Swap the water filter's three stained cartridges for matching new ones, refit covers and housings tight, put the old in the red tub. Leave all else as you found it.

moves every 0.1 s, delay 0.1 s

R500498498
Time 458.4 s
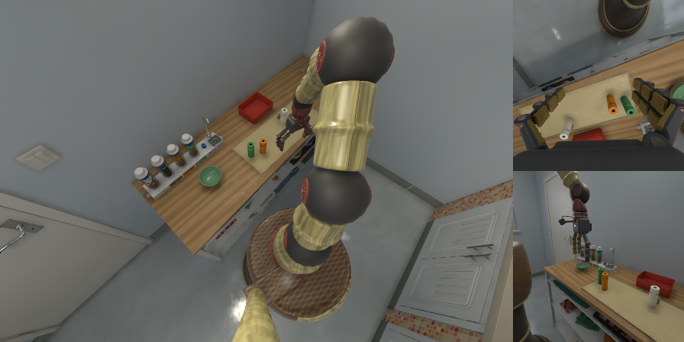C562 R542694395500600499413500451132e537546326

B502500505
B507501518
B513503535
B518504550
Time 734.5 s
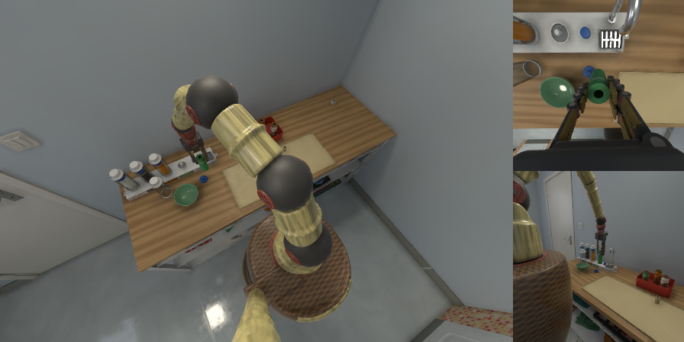C562 R418715384502600500584499554038e473575330

R450499515501496501500
R451498515500496502500
R452498514500496502500
R459499512501497501500
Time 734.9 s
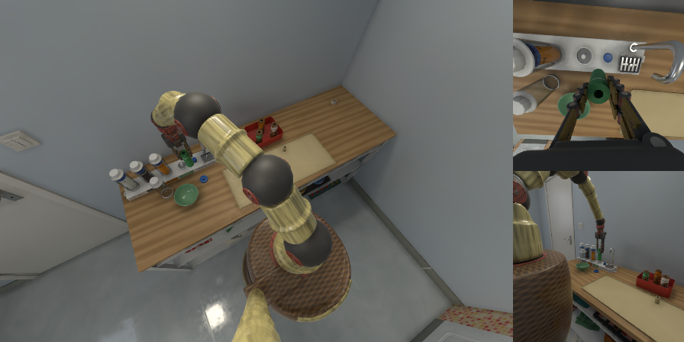C562 R396715391501600499581499559038e463588333

R468500509501498501500
R479499506501498501500
R489498503
R497497501
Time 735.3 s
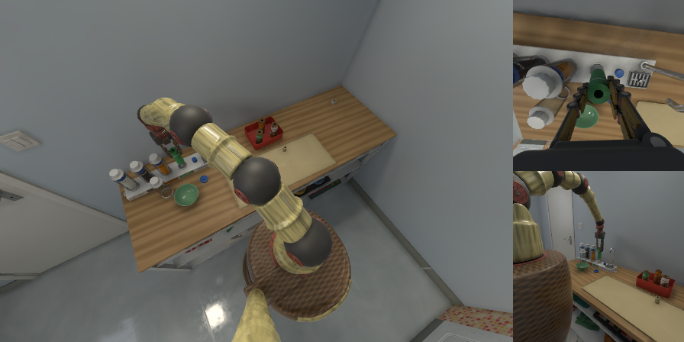C562 R386716394501600500579499561038e458596334

R501497500500500501500
hold
hold
R502504499
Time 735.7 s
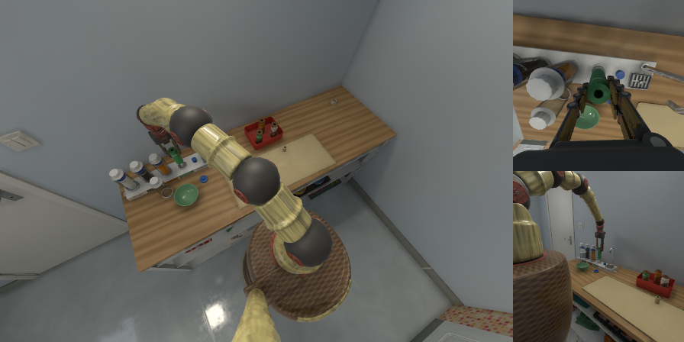C562 R385716394500600500579499561038e457596334

R502510499
R502518499
R502521499
R502518499
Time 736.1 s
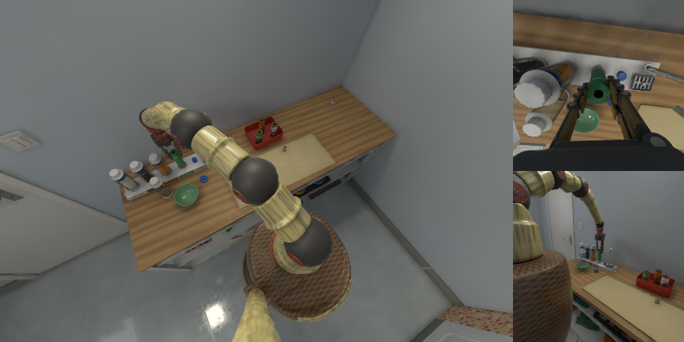C562 R385724394501600500579499561038e456601335

R502512499
R502504499
hold
hold
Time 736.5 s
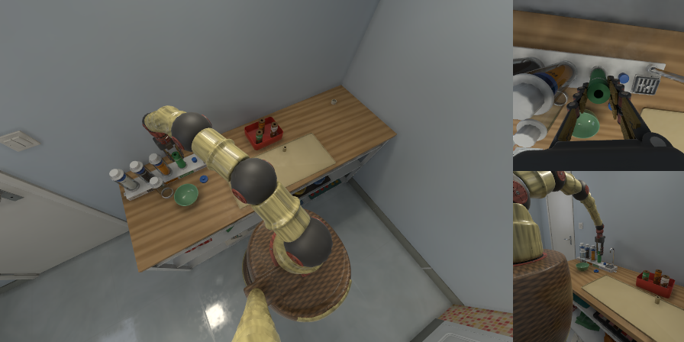C562 R385727394500600501579499561038e455603336

R502501500500500500520
hold
hold
hold
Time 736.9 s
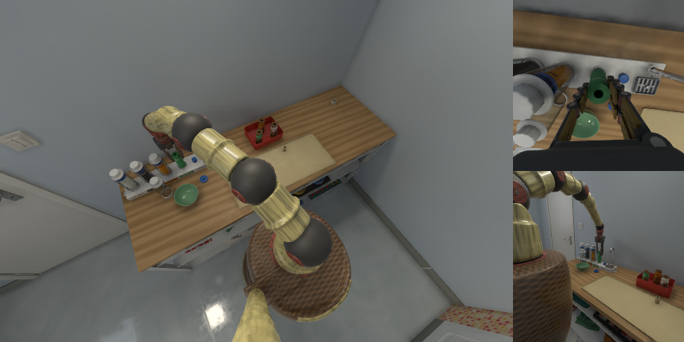C562 R385727394501600500579499561038e455604336

hold
hold
hold
R502496498
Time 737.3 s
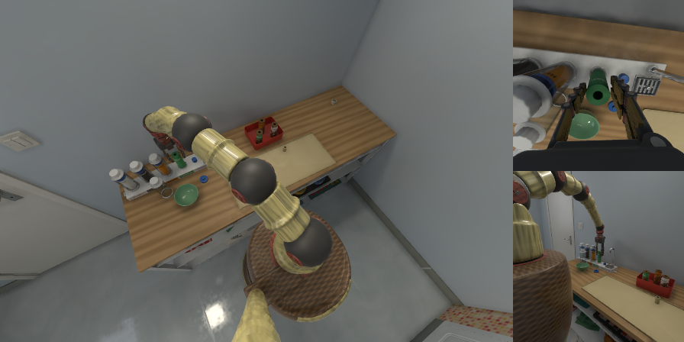C562 R386728394501600500579499561058e456604335

hold
hold
hold
hold
R502494500500500500510
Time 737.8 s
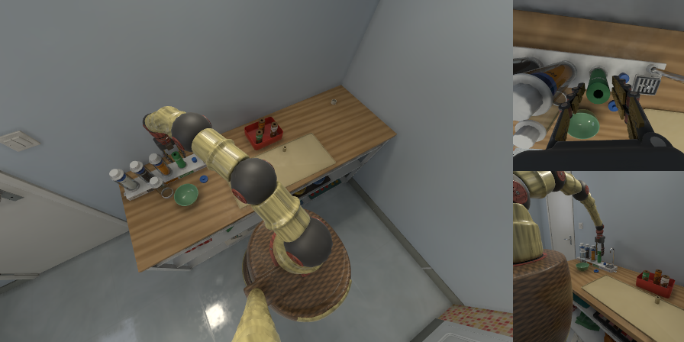C562 R385727394501600500579499561058e455604335

R502488500
R501478499
R502471499
R502470499
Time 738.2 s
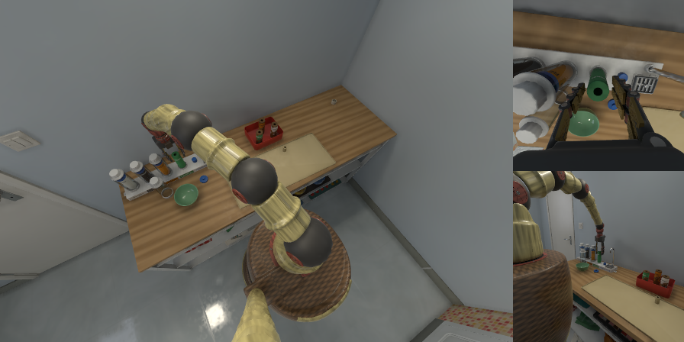C562 R385721394501600501579499561058e457598334

R505474498
R512480493
R521485489500501500500
R532495484500502500500
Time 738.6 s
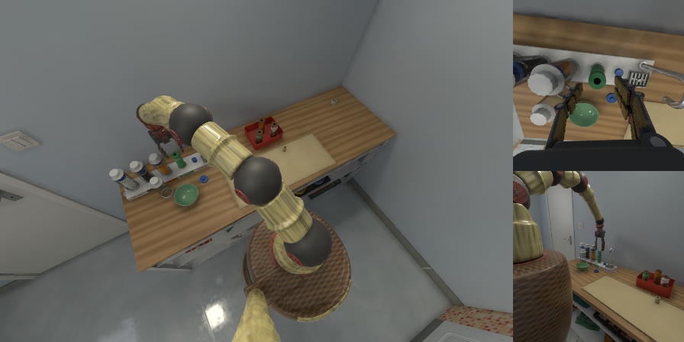C562 R389712392501600501579499561068e461589332

R539504480499502500500
R540517478499502500500
R536527480
R530537482500501499500
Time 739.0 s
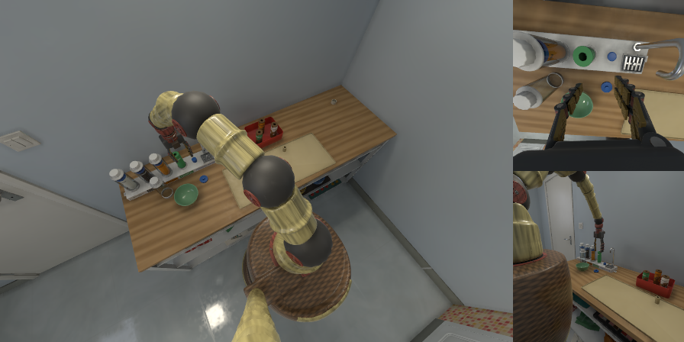C562 R404717384500600500581500559068e466581330

R523542486500501499500
R519544488
R516543490500501500500
R515536491
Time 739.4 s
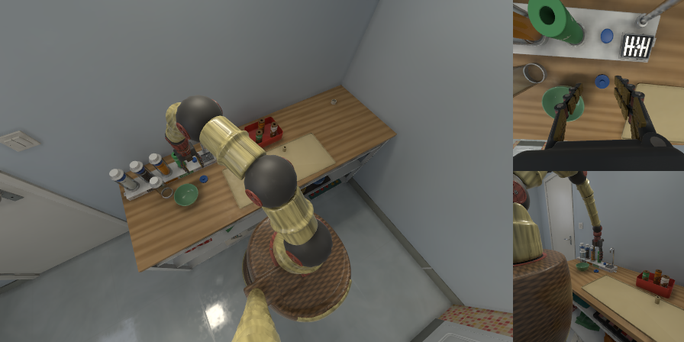C562 R413736378501600500582499558068e465589332

R513527492
R510516493
R507508495500501500500
R504503498
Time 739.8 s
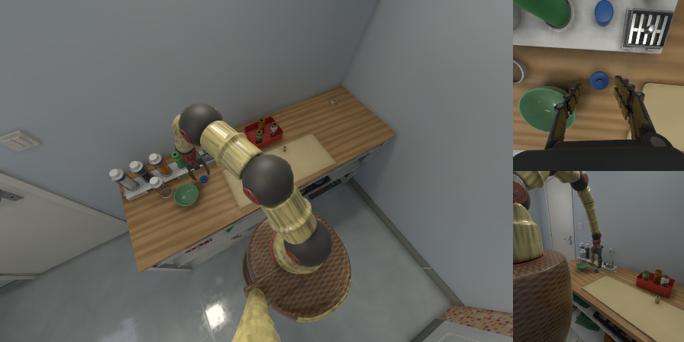C562 R417747375501600500582499557068e464594333

hold
hold
hold
R502502499
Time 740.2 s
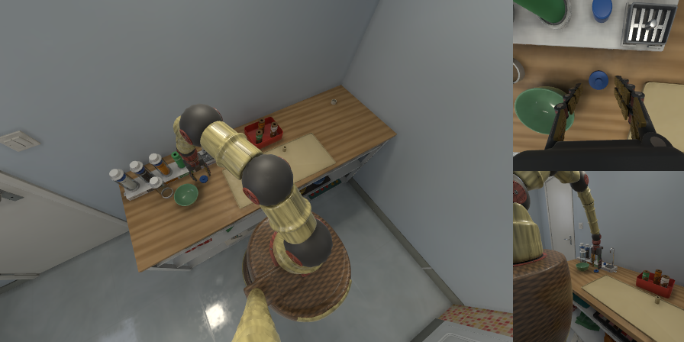C562 R418748375501600500582499557068e464594333

R502507500
R502515500
R501519500
R501516500
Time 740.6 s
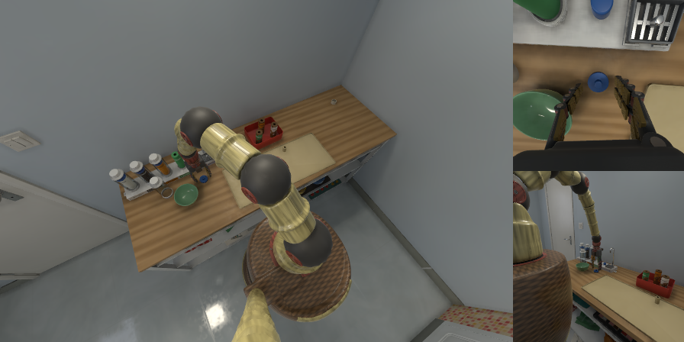C562 R418754376501600500582499557068e463599335

R501510499
R501503499
hold
hold
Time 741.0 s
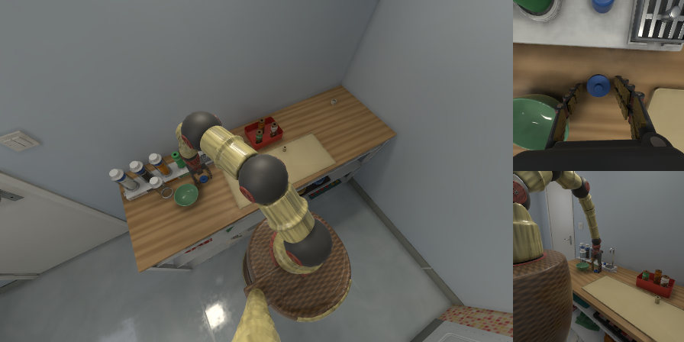C562 R418757375501600500582499557068e462602335

R501498500500500501460
R501499500500500501460
R501498500500500500460
hold
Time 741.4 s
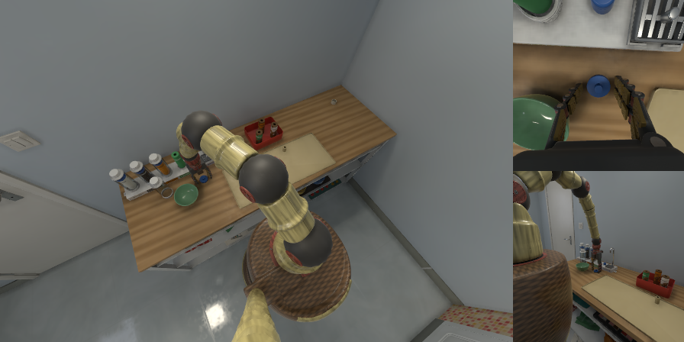C562 R418758375500600500582500557068e462602335

hold
R502498499500500500460
R502498499500500500460
R502498500500500500460
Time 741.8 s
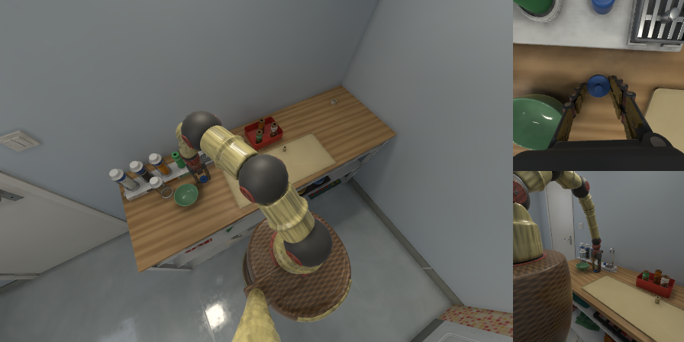C562 R418757375501600500582499557048e463602335

R501498500500500500490
R501498500500500500490
R501498499500500500490
hold
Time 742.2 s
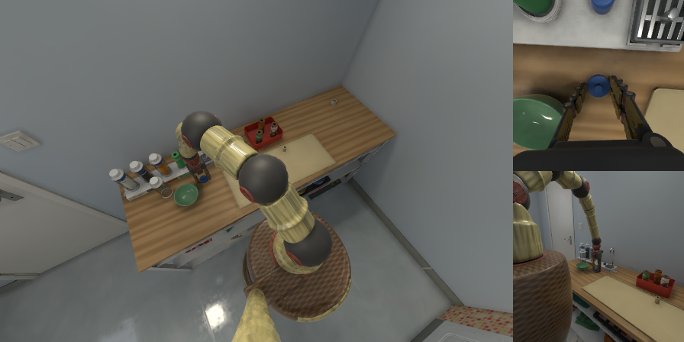C562 R418757375501600500582499557048e462602335

hold
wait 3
R501494500
R501489500501500501500
R501486500
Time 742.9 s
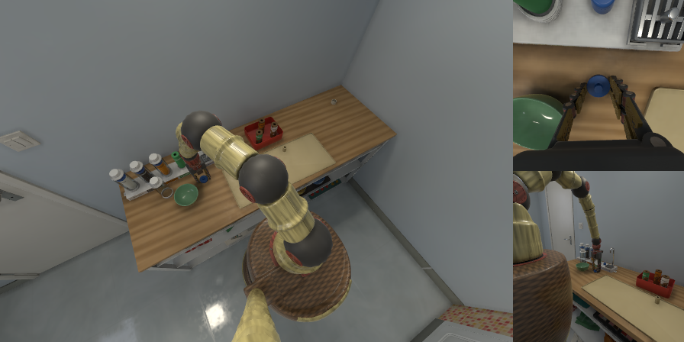C562 R418756375501600500582499557048e463600334

R501484499502500502500
R496477501505500503500
R490469503506500504500
R485459504506500504500
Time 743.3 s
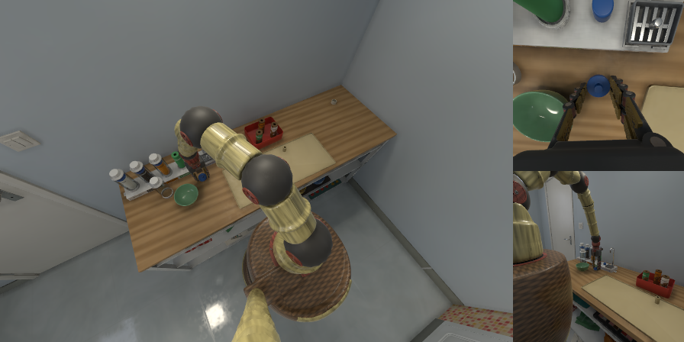C562 R416748376497600506582499557048e465592331

R482453506506500504500
R480449509505501504500
R480449511505501503500
R478452514505500503500
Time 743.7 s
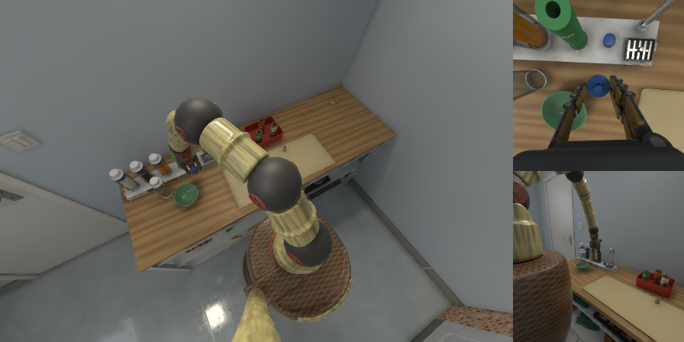C562 R408728380491599514583500556048e468579325

R476458515504500503500
R476468514504501503500
R478478514503501502500
R479487513502500501500
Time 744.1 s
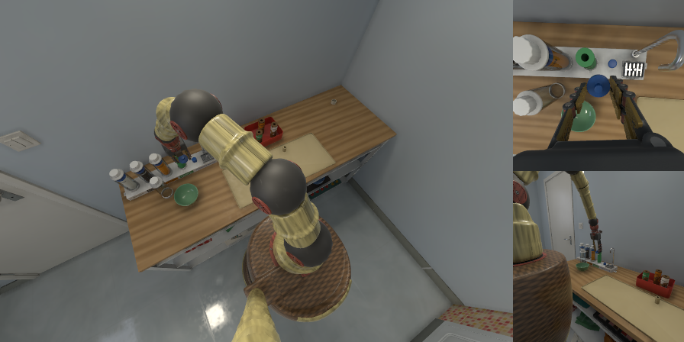C562 R397713386487597520583499555048e467575323

R479491514
R481499512
R484504510
R491508505
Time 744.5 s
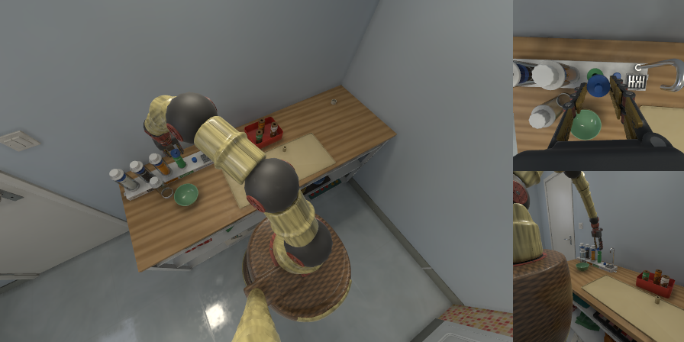C562 R388711391487597521583499555048e463581325

R498506501
R502503499
hold
hold
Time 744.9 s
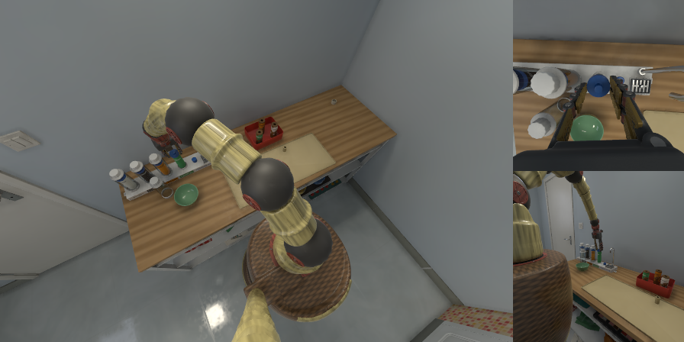C562 R386714392487597522583499555048e462583326

hold
R501501500
R501504500
R500503502
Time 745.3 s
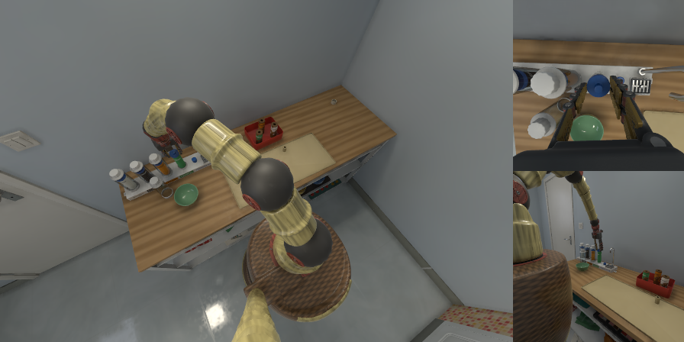C562 R386715392487597521583499555048e462584326

R499500504
R499499503499501500500
R501502501497501498500
R501503501494500496500
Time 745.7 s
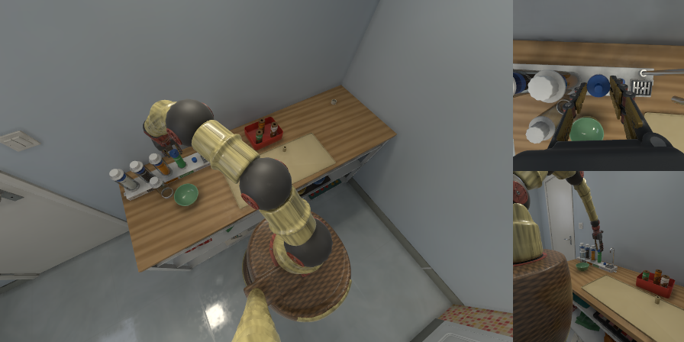C562 R385716394487597520584499555048e461586328

R501502501491500495500
R501502501488500493500
R501503501487500492500
R501502500491500495500
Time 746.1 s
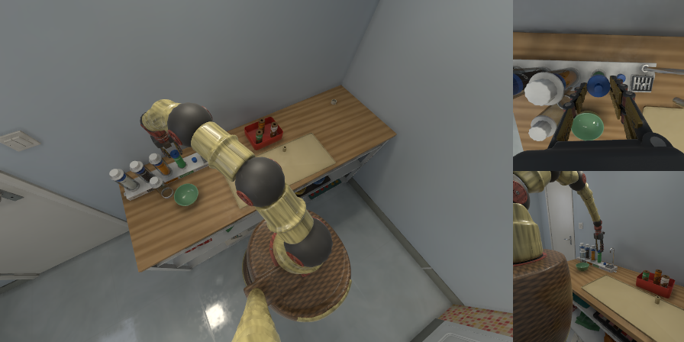C562 R385718394497600506584499555048e457596334

R502500499497500498500
hold
hold
hold
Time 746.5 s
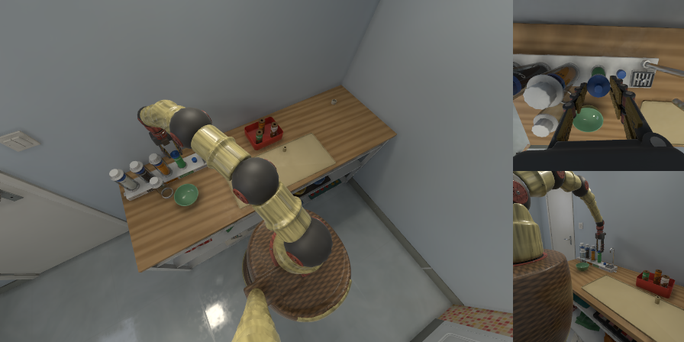C562 R385718394500600500584499555048e456598334

R501500499500500500514
hold
R502500499
hold
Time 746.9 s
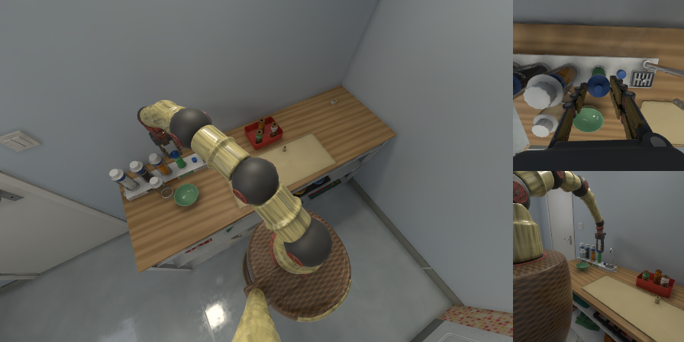C562 R385719394501600500584499555051e456599334

hold
hold
R502497499
hold
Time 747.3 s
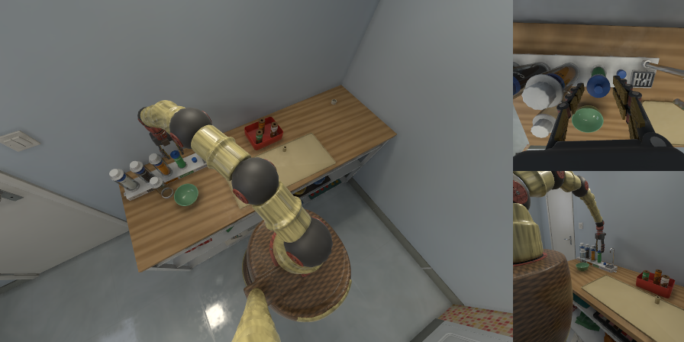C562 R385719394501600500584499555062e456598334

hold
R502493499
R502488499500499500500
R502480499
R502475497500499500500
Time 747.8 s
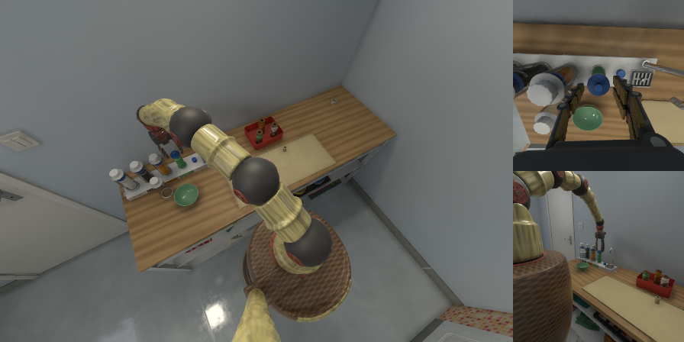C562 R385714394501600500583499555062e457596334

R502473491500498500500
R503475481500497500500
R500481467500495500500
R495486457500493500500
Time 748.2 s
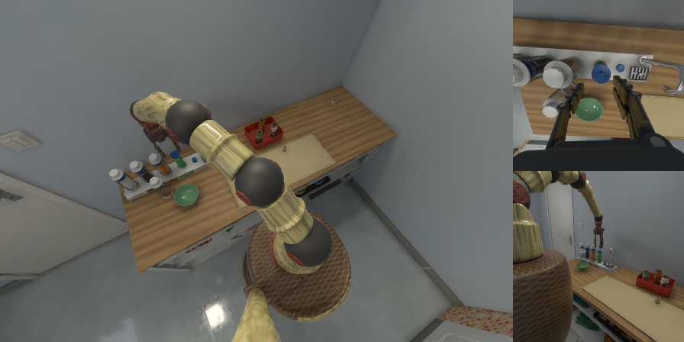C562 R385705386500600501580499559062e459585328

R488493452499491500500
R481499452499491500500
R476504456500491500500
R475507460500491500500
